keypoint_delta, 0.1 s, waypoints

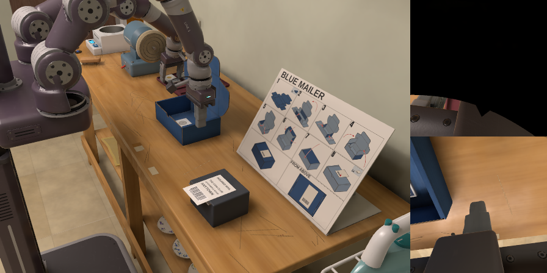R -12 609 1089, 1 100 0, 48 -1 -87, 0. L -149 696 1657, -15 96 25, 84 0 54, 71. Base. Camera 724, 0 52 86, 100 0 0

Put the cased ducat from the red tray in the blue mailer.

R501500500 L500502500501499500500499502 B500500500
